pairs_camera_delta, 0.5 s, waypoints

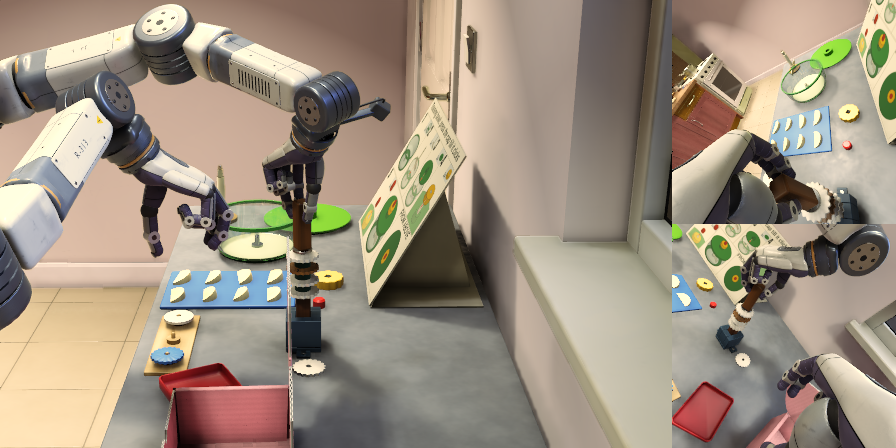R -199 24 1324, 0 94 34, 90 -15 42, 58, tips 15 10 124, 24 83 126, 6 83 125, -10 40 66, -21 39 60. L -53 -20 1553, 0 94 34, 51 30 -81, 18, tips 15 -30 124, 23 -63 125, 6 -63 126, -10 -43 56, -22 -42 51. Base. Camera 736, 0 -94 -34

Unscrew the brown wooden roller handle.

R: position x=+0 y=+0 z=+0 rotation rx=+0.3 ry=+0.6 rz=+0.3 grip=+1 thumb thumb_x=+0 thumb_y=+0 thumb_z=+0 index index_x=+0 index_y=+0 index_z=+0 middle middle_x=+0 middle_y=+0 middle_z=+0 ring ring_x=+0 ring_y=+0 ring_z=+1 little little_x=+1 little_y=+0 little_z=+0 | L: position x=+1 y=+1 z=+0 rotation rx=-0.4 ry=+29.9 rz=+10.9 grip=+22 thumb thumb_x=+0 thumb_y=+10 thumb_z=+0 index index_x=+0 index_y=-11 index_z=+0 middle middle_x=+0 middle_y=-11 middle_z=+0 ring ring_x=+1 ring_y=+3 ring_z=+5 little little_x=+1 little_y=+2 little_z=+5 | base forward=+0 left=+1 turn_left=+0.0
